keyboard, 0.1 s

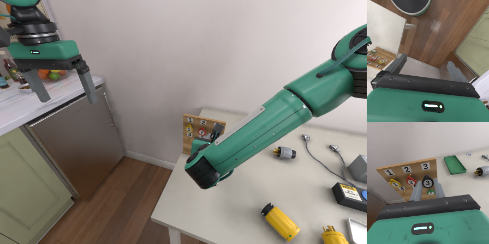R 114 394 435, 31 31 90, 95 -1 -32, 31. L -276 177 340, 0 100 0, -100 0 7, 110. Base. Camera 563, 0 59 81, 100 0 0

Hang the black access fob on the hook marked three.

R> d1 f1 w2 x6
